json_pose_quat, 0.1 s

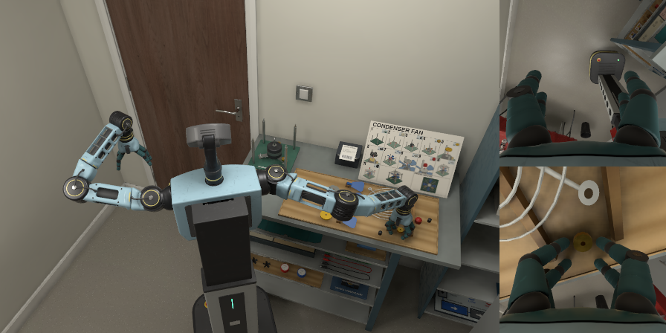R -49 -766 26, -7 -6 -100, -74 -67 9, 36, tips 18 -26 131, 19 26 131, -19 26 131, -19 -26 131. L 338 321 314, 0 0 -100, 0 -100 0, 112, tips 19 66 131, 19 -66 131, -19 -66 131, -19 66 131. Base. Camera -995 25 1457, 72 -11 -69, -18 -98 -4
{"right": {"position": [-0.049, -0.766, 0.026], "rotation": [0.039, 0.914, -0.404, -0.020], "gripper": 0.036, "thumb": [0.018, -0.026, 0.131], "index": [0.019, 0.026, 0.131], "middle": [-0.019, 0.026, 0.131], "ring": [-0.019, -0.026, 0.131]}, "left": {"position": [0.338, 0.321, 0.314], "rotation": [0.001, -1.000, 0.000, 0.000], "gripper": 0.112, "thumb": [0.019, 0.066, 0.131], "index": [0.019, -0.066, 0.131], "middle": [-0.019, -0.066, 0.131], "ring": [-0.019, 0.066, 0.131]}, "base": [0.000, 0.000, 0.000]}

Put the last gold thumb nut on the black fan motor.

{"right": {"position": [-0.049, -0.766, 0.025], "rotation": [0.039, 0.914, -0.404, -0.019], "gripper": 0.034, "thumb": [0.018, -0.023, 0.131], "index": [0.019, 0.023, 0.131], "middle": [-0.019, 0.023, 0.131], "ring": [-0.019, -0.023, 0.131]}, "left": {"rotation": [0.000, -1.000, 0.000, 0.001]}}
